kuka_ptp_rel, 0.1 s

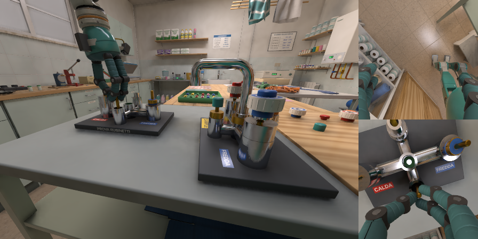R joints 118 49 -91 81 -73 87 28, 544 -128 956, -6 -8 -99, -89 -44 9, 0, tips 0 -10 145, 12 9 147, -12 3 145. L joints 100 118 -49 124 -56 106 -51, 301 380 1116, 0 0 -100, 0 -100 0, 126, tips 0 75 145, 12 -74 147, -12 -74 147. Torso joints 434. Base. Head -38 20. Camera 177 -57 1010, 74 -58 -34, -62 -79 0

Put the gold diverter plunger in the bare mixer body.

R: GRIP(3.9)
R: SET_thumb({thumb_x 0.0, thumb_y -1.4, thumb_z -0.3})
R: SET_index({index_x 0.0, index_y 2.0, index_z -0.2})
R: SET_middle({middle_x 0.0, middle_y 1.5, middle_z 0.0})
